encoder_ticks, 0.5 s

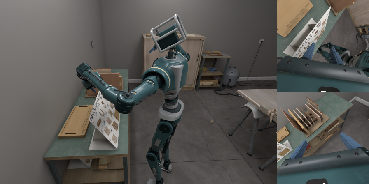R joints 146 104 -92 134 -86 98 -149, 326 -402 463, 71 0 -71, -1 -100 -1, 110. L joints -23 93 42 101 128 -90 -11, 383 374 380, 12 -56 -82, -52 -74 43, 50. Torso joints 501. Base. Camera -244 1031 840, 40 -78 -49, -89 -45 0
3705,3227,1003,3568,1071,3161,351,110,1783,3107,2525,3197,3499,1019,1928,50,501,0,0,2048

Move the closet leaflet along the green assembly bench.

3704,3227,1003,3568,1071,3161,351,110,1641,3135,2405,2957,3696,1038,1446,50,501,0,0,2048
